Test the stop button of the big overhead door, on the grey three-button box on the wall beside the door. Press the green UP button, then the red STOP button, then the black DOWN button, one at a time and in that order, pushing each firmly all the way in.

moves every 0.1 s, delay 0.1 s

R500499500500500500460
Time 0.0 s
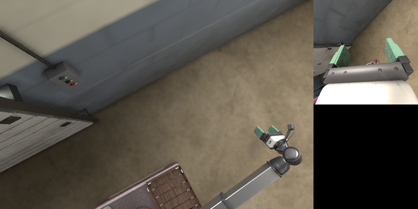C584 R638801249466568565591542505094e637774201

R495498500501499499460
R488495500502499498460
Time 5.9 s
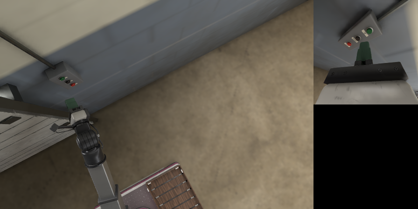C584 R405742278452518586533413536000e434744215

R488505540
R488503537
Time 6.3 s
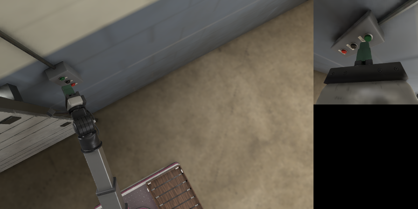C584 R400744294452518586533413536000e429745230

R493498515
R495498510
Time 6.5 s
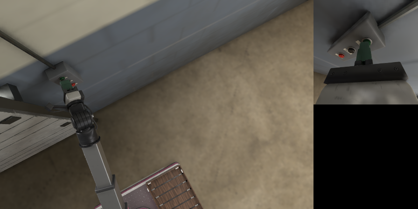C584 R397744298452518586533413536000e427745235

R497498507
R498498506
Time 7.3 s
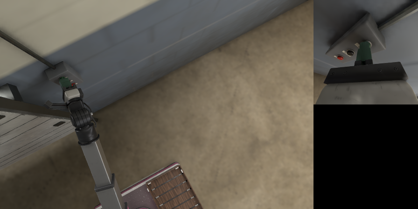C584 R397744299452518586533413536000e427745235

R511527480
R508534486
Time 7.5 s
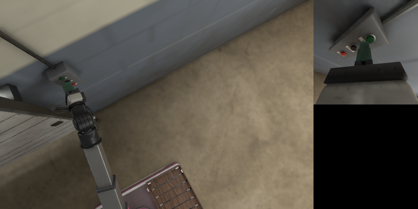C584 R399748295452518586533413536000e429749231

R505538493
R502538498
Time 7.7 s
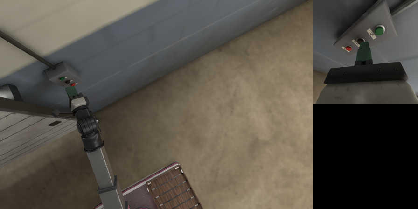C584 R401755292452518586533413536000e430756228

R498537504
R496535508
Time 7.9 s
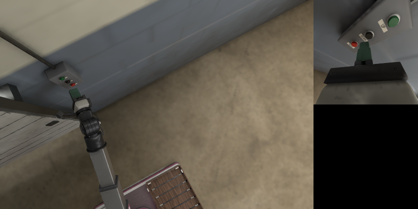C584 R401764291452517586533413536000e431763227

R494527513
R493517516
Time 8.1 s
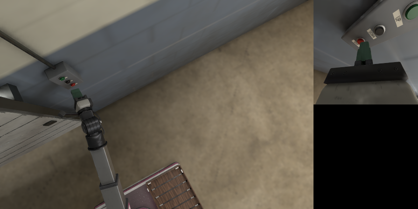C584 R400771293452517586533413536000e430770228

R493508516
R494502513
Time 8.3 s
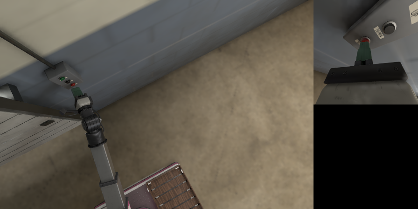C584 R398776296452517586533413536000e428774232

R495499510
R496498508
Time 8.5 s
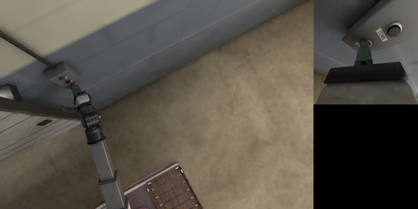C584 R397777299452518586533413536000e427775235

hold
R498498505
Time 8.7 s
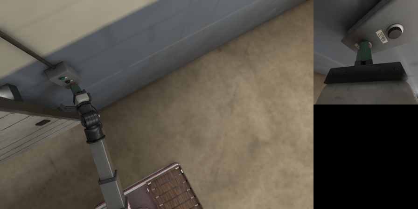C584 R396777300452518586533413536000e426775235

R498498505
hold
R499498504
R502498497
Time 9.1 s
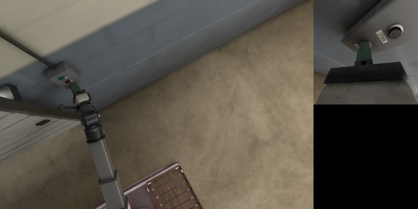C584 R396777300452518586533413536000e426775236

R506496489
R511488481
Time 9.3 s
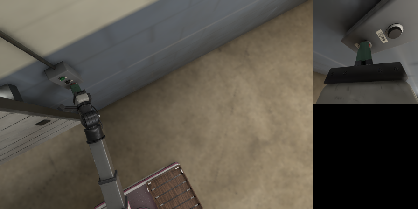C584 R397777299452518586533413536000e427775235

R513477478
R509468485
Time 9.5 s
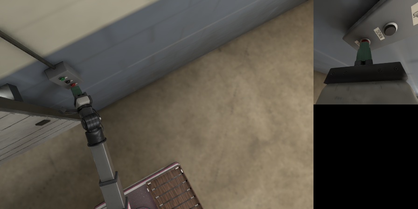C584 R399774295452518586533413536000e428773232

R503464496
R496470508
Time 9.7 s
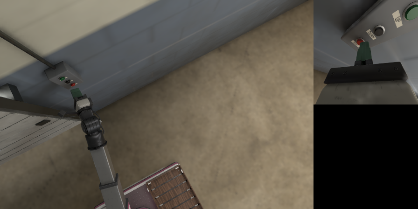C584 R400767293452518586533413536000e430768229

R493479514
R492489516
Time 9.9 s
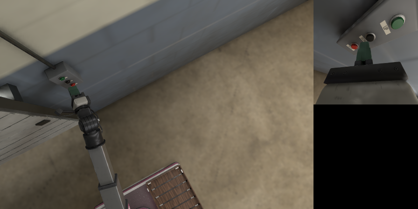C584 R399762295452518586533413536000e429762230

R494494514
R495498511
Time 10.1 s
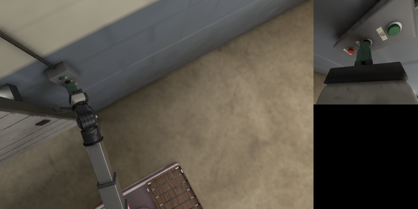C584 R397760299452518586533413537000e427760234

R497498507
R498498505
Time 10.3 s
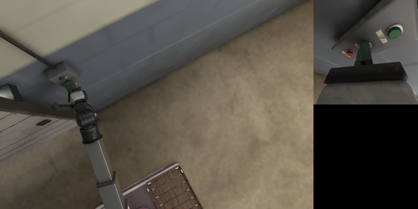C584 R396760300452518586533413536000e426760236

hold
hold
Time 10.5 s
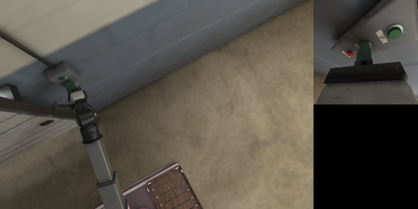C584 R396760300452518586533413536000e426760236

R503498496
R508498487
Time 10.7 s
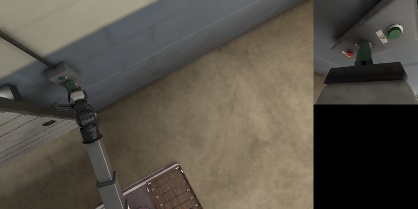C584 R396760300452518586533413536000e426760236

R512498478
R514498475
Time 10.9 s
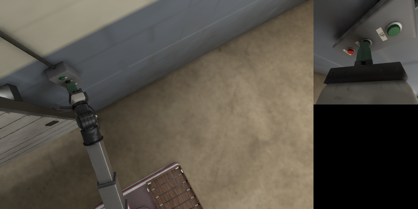C584 R398760297452518586533413536000e427760234

R510499482
R505499492
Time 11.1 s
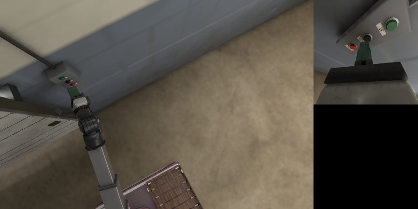C584 R401760292452518586533413536000e430760229

hold
hold
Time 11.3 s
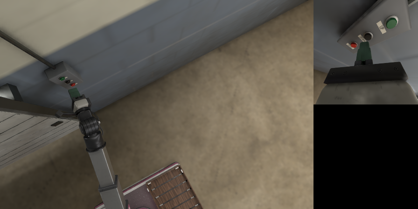C584 R401760291452518586533413536000e431760227

R509498485500500501540
R518498469500500501540
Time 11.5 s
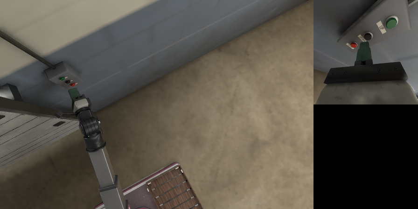C584 R401760291452518586533413536000e431760227

R524498456500500500540
R525499454500500500540
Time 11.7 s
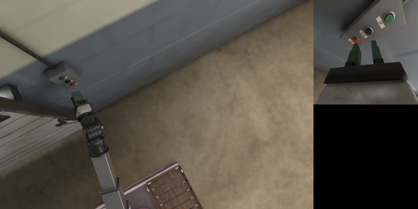C584 R406760284452517586534413536040e434761222

R524499456500500500540
R522499461500500500526
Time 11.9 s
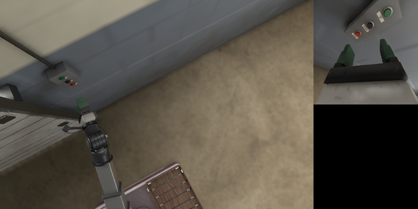C584 R411760274452517586534413536080e438761212

R517499469
R513498476
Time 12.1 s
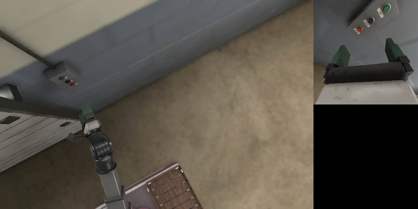C584 R415760266452518586534413537094e442762204

R508498487
R504499495
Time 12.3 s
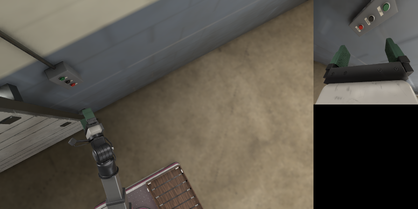C584 R417760262452518586534413537094e445762199

hold
hold
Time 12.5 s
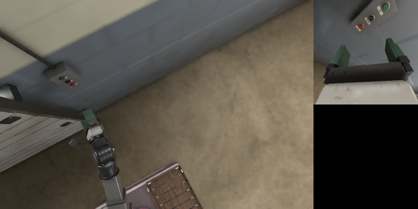C584 R417760262452518586534413537094e446762198

R501498499
hold
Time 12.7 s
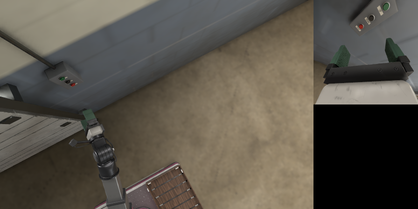C584 R417760262452518586534413537094e446762198

hold
hold
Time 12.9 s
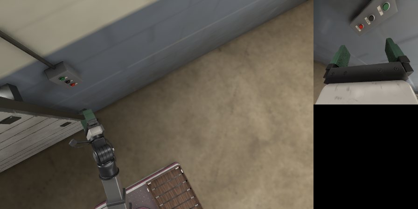C584 R417760262452518586534413537094e446762198

hold
hold
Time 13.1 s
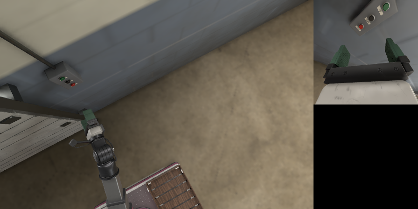C584 R417760262452518586534413537094e446762198

done
